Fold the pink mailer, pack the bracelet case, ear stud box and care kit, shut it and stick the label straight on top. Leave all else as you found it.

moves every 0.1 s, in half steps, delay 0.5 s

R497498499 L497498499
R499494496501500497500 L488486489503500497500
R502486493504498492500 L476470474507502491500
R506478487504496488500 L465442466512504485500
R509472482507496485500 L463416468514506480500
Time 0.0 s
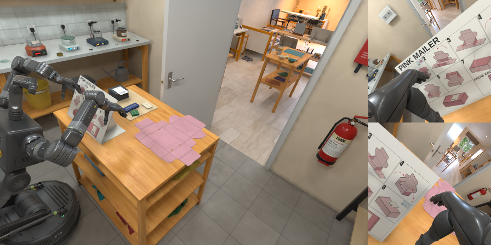C537 R419693497500600500559500581096t515488623i521606624m504606625r487607622l472604602e389674407 L338692549500600500441500419096t515512623i521394624m504394625r487393622l472396602e258660572

R509470478507498483500 L477400489516506480500
R509470478506498481500 L498396518516506480500e474480481
R505470479504496480500 L516404545513504483500e486490490
R504470480502496480500 L529414564510504486500e497498497
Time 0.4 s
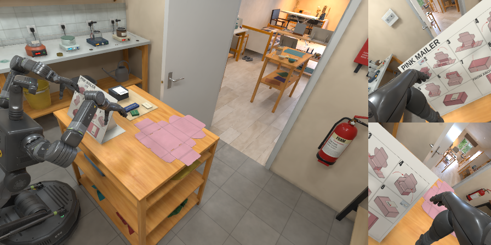C537 R420691496504600502558496581096t515488623i521606624m504606625r487607622l472604602e389676406 L335687545505600504440506420096t515512623i521394624m504394625r487393622l472396602e255657570

R497468478500498481500 L537424576507504489500e509504501
R490468478498498482500 L541430581505504490500e518504502
R482470479497498484500 L541438587506504492500e525506504
R473474484495498487500 L542442589506504492500e539514510
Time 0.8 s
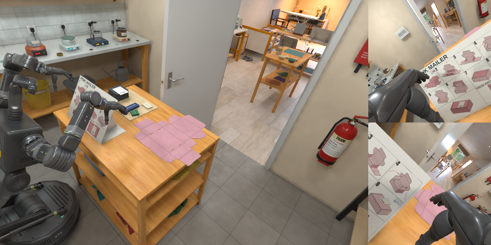C537 R423686492516599506555486582096t515488623i521606624m504606625r487607622l472604602e389679402 L334667547518597514439522424096t515512623i521394624m504394625r487393622l472396602e250653566

R466480488493498492500 L543450593e548520511
R462484494492496494500 L544456597502502495500e552516503
R459488497 L541462600501504497500e547510494
R456494501496494501500 L536470604502506499500
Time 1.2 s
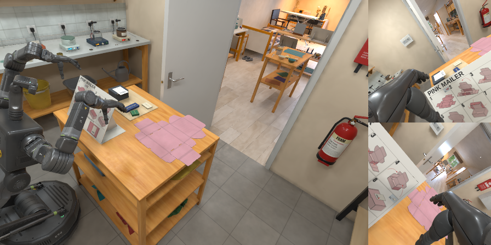C537 R422680488527596506552480583096t515488623i521606624m504606625r487607622l472604602e387680400 L342654563524596517438528426096t515512623i521394624m504394625r487393622l472396602e253654566

R456494503498494505500 L520488599501506502500
R458498506498494507500 L497512594499508504500
R458500508500494506500 L463538564498508507500
R459500510503492508500 L434558523496508508500
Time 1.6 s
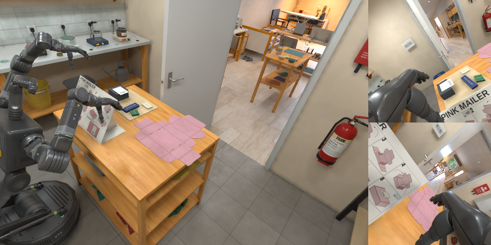C537 R416677487531595502549482585096t515488623i521606624m504606625r487607622l472604602e384677399 L351645582527595517437531428096t515512623i521394624m504394625r487393622l472396602e262657567

R459498510503492509500 L418566482498508507500e407536560
R461500509503492509500 L416566459498506507500e406532548
R461504509503492509500 L416564447498506507500
R463504511506492511500 L419560444496506508500
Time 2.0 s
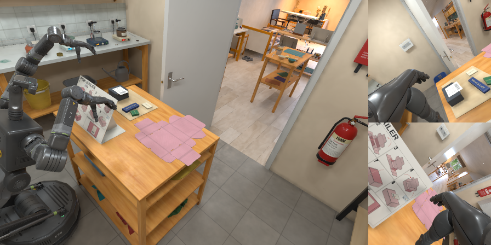C537 R409678488528596502547484587096t515488623i521606624m504606625r487607622l472604602e383676399 L352647599524596515433528431096t515512623i521394624m504394625r487393622l472396602e265661570

R466504512506492511500 L418560442496506508500
R465504514507492513500 L419560439496504508500
R465504514507490513500 L419556437498504507500e431522507
R464504513508490512500 L421554437498504507500
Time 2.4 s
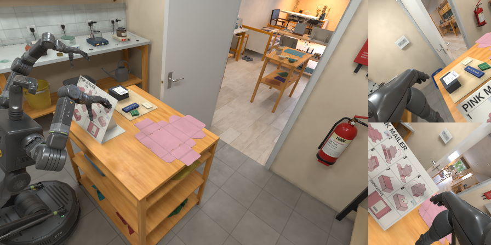C537 R401678490522597506543485589096t515488623i521606624m504606625r487607622l472604602e383676399 L336660593520597514429524434096t515512623i521394624m504394625r487393622l472396602e247667580

R470504511508492512500 L428548440498504507500
R474504509508494510500 L440542449
R484502508505494507500 L458526466
R491500503 L480512484499502503500
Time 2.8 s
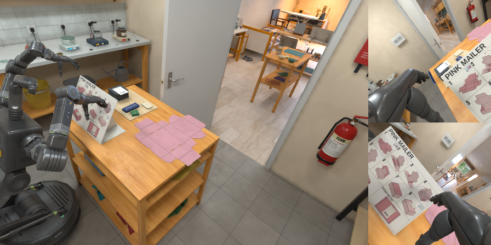C537 R394679493514598511539484591096t515488623i521606624m504606625r487607622l472604602e384677399 L321672582517598512426521436096t515512623i521394624m504394625r487393622l472396602e233674584

hold
hold
hold
hold
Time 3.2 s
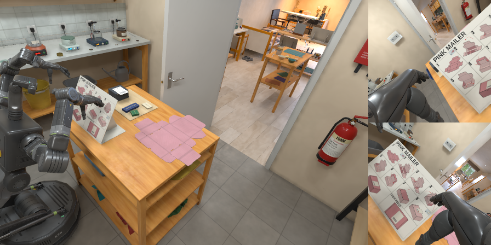C537 R389680495507598516535483592096t515488623i521606624m504606625r487607622l472604602e385679399 L309680572515598511424518437096t515512623i521394624m504394625r487393622l472396602e223677584

hold
R497496499 L495496498
R496496499
L495496498
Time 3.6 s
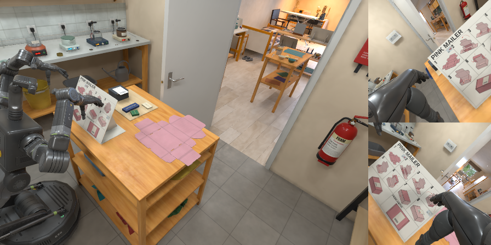C537 R389680495506598516535483592096t515488623i521606624m504606625r487607622l472604602e385679399 L309681572514598511423517438096t515512623i521394624m504394625r487393622l472396602e223677584

hold
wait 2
B500498501
B498494502
B497488504
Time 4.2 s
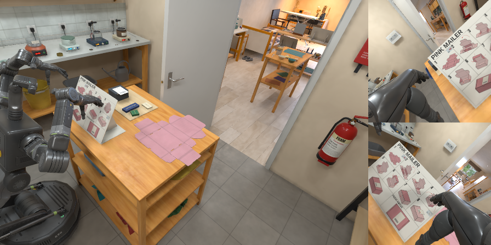C537 R389680495506598516535483592096t515488623i521606624m504606625r487607622l472604602e385678399 L308680572514598511423517438096t515512623i521394624m504394625r487393622l472396602e223677584

R500498494 B495481507
B494474510
B492468512
B491462513
B489457515
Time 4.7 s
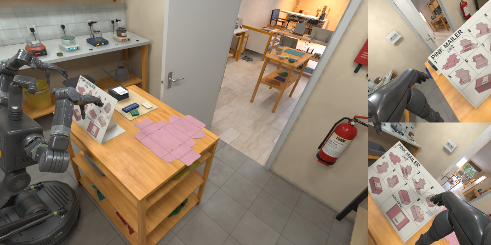C537 R389680495506599516534483592096t515488623i521606624m504606625r487607622l472604602e387679397 L308681571514598511424517438096t515512623i521394624m504394625r487393622l472396602e224677581

B488452517
B487448519
B487442521
B486439522
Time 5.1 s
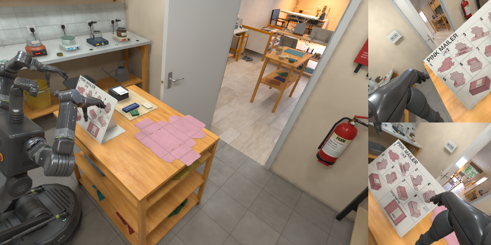C537 R396680489506598516531483593096t515488623i521606624m504606625r487607622l472604602e398679391 L313680562513598511426517435096t515512623i521394624m504394625r487393622l472396602e228677569

B485435524
B484433524
B484431525
B484429526
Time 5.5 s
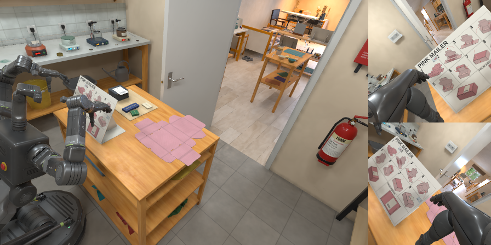C537 R408680479505598517527483595096t515488623i521606624m504606625r487607622l472604602e416679381 L322680548513598512429518432096t515512623i521394624m504394625r487393622l472396602e237677550

B483428526
B483427526
B483428526
B483428526
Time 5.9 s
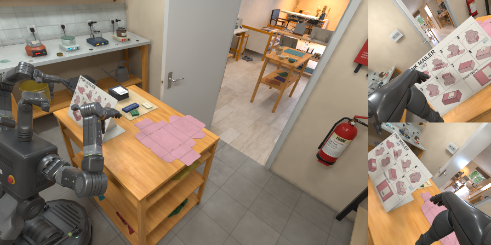C537 R426680467504599517520483596096t515488623i521606624m504606625r487607622l472604602e441679370 L334680530512598513434517427096t515512623i521394624m504394625r487393622l472396602e250677525

L499498498 B484430526
B485433525
B485435524
B485437522
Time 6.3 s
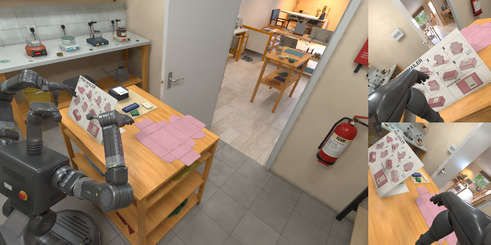C537 R446680455502598517512483598096t515488623i521606624m504606625r487607622l472604602e469679359 L350680511511598514440517422096t515512623i521394624m504394625r487393622l472396602e266677500

B486441521
B487446519
B488450518
B489455516
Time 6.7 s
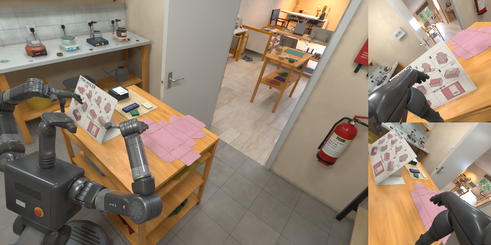C537 R466680445501598517505483598096t515488623i521606624m504606625r487607622l472604602e495679352 L366680494510598515446517418096t515512623i521394624m504394625r487393622l472396602e283677477

B490460515
B492466513
B493471511
B494477508
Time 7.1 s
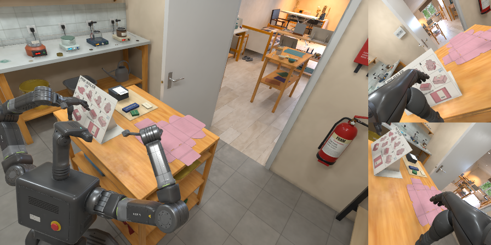C537 R484680438500598517499483598096t515488623i521606624m504606625r487607622l472604602e517678347 L381680480509598515451517415096t515512623i521394624m504394625r487393622l472396602e298677459

B496484506
B498491503
hold
hold
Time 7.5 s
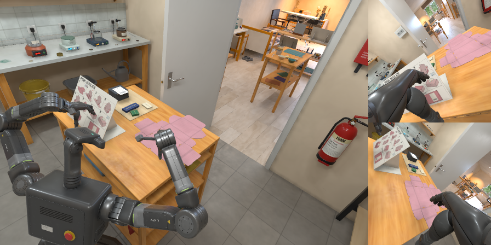C537 R495680434499598517495483598096t515488623i521606624m504606625r487607622l472604602e532678345 L391680472508598516455518413096t515512623i521394624m504394625r487393622l472396602e308677448

hold
hold
hold
hold
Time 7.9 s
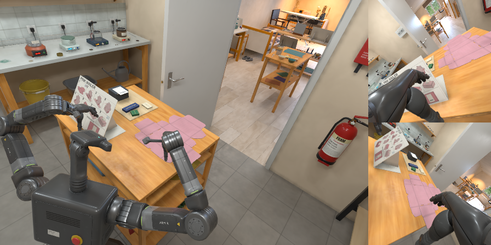C537 R500680433499598517493483598096t515488623i521606624m504606625r487607622l472604602e536678344 L395680469508598516456517412096t515512623i521394624m504394625r487393622l472396602e312677445

hold
hold
R497490497 L497492497
R497478492502500499500e497478491 L497476492502500499500e510494509
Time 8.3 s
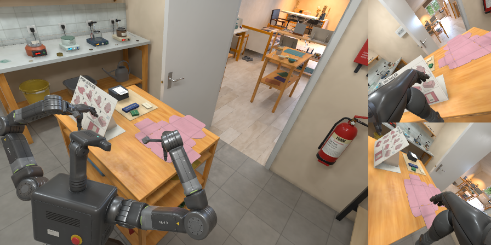C537 R499680433499598517493483598096t515488623i521606624m504606625r487607622l472604602e536679344 L394680469508598516456517412096t515512623i521394624m504394625r487393622l472396602e312677445

R497462491e496458482 L497460491e513484512
R497446491e492438477 L497446491e514470510
R497440492502500499500e489430481 L497440492e517464505
R499440496e490430482 L499442496e516464503
R498444501e490432484 L498446501e512462498
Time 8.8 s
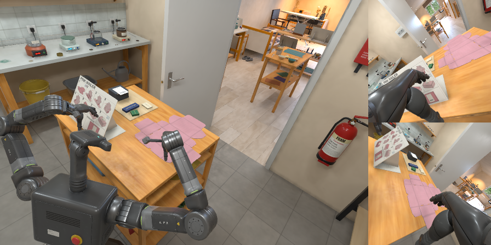C537 R499679433499598517493483598096t515488623i521606624m504606625r487607622l472604602e536677344 L394680469508598516456517412096t515512623i521394624m504394625r487393622l472396602e312677445

R498454501e493438487 L498454501502500499500e504464494
R498456501e495440487 L498456501e504464492
R499452498e493438487 L500454500e506462494
R500452500500500500500e494438489 L498454501500500500500e507462495
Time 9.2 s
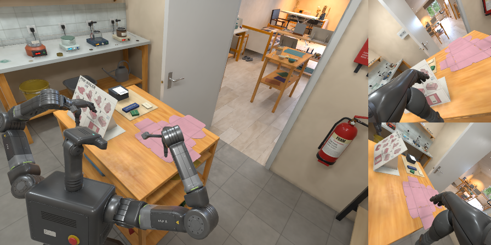C537 R499669431499598519493481598096t515488623i521606624m504606625r487607622l472604602e534665339 L394669467508598517456518412096t515512623i521394624m504394625r487393622l472396602e315670447

R498452501e494438489 L498452501e509462495
R499456503e495438491 L498456501e507464495
R499454503500500500500e493438492 L499454503498500501500e509464497
R499456503e496442495 L499458504e510468499
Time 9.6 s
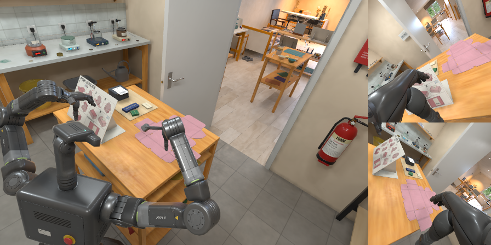C537 R499660431499598519493481598096t515488623i521606624m504606625r487607622l472604602e533652337 L394660468508598517456519412096t515512623i521394624m504394625r487393622l472396602e316663445

R499464504498500501500e499446496 L499464504e508472499
R499474504e501456497 L499476504e507484502
R499490504 L499490504e506498504
R499498503 L499500503498500501500e508504506
